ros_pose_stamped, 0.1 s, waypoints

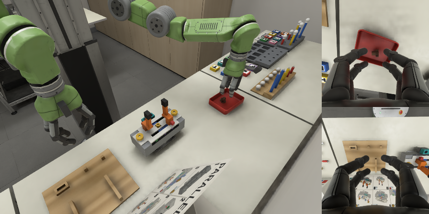R 457 -187 199, 0 0 -100, -2 100 0, 26, tips 18 -21 146, 18 21 147, -18 21 146, -18 -21 146. L 577 399 81, 1 0 -100, 24 -97 1, 36, tips 18 26 146, 18 -26 147, -18 -26 147, -18 26 146. Base. Camera 857 -203 582, -56 45 -69, 66 75 -6
right_pose: {position: {x: 0.4572, y: -0.1869, z: 0.1988}, orientation: {x: 0.009, y: -1.000, z: 0.001, w: 0.000}}
right_gripper: {position: 0.0263}
right_thumb: {thumb_x: 0.0183, thumb_y: -0.0212, thumb_z: 0.1463}
right_index: {index_x: 0.0184, index_y: 0.0210, index_z: 0.1470}
right_middle: {middle_x: -0.0184, middle_y: 0.0207, middle_z: 0.1464}
right_ring: {ring_x: -0.0184, ring_y: -0.0208, ring_z: 0.1465}
left_pose: {position: {x: 0.5765, y: 0.3987, z: 0.0809}, orientation: {x: 0.993, y: 0.121, z: 0.005, w: 0.002}}
left_gripper: {position: 0.0359}
left_thumb: {thumb_x: 0.0181, thumb_y: 0.0258, thumb_z: 0.1465}
left_index: {index_x: 0.0184, index_y: -0.0261, index_z: 0.1468}
left_middle: {middle_x: -0.0184, middle_y: -0.0258, middle_z: 0.1465}
left_ring: {ring_x: -0.0184, ring_y: 0.0263, ring_z: 0.1465}
base: {forward: 0.0000, left: 0.0000, turn_left: 0.000}

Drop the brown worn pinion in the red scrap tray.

right_pose: {position: {x: 0.4567, y: -0.1872, z: 0.1990}, orientation: {x: 0.009, y: -1.000, z: 0.002, w: 0.000}}
right_gripper: {position: 0.0261}
right_thumb: {thumb_x: 0.0183, thumb_y: -0.0214, thumb_z: 0.1466}
right_index: {index_x: 0.0184, index_y: 0.0211, index_z: 0.1470}
right_middle: {middle_x: -0.0184, middle_y: 0.0211, middle_z: 0.1467}
right_ring: {ring_x: -0.0184, ring_y: -0.0214, ring_z: 0.1467}
left_pose: {position: {x: 0.5276, y: 0.3885, z: 0.1309}, orientation: {x: 0.993, y: 0.122, z: 0.001, w: 0.003}}
left_gripper: {position: 0.0358}
left_thumb: {thumb_x: 0.0181, thumb_y: 0.0258, thumb_z: 0.1464}
left_index: {index_x: 0.0184, index_y: -0.0260, index_z: 0.1468}
left_middle: {middle_x: -0.0184, middle_y: -0.0259, middle_z: 0.1465}
left_ring: {ring_x: -0.0184, ring_y: 0.0261, ring_z: 0.1464}
base: {forward: 0.0006, left: -0.0001, turn_left: -0.001}
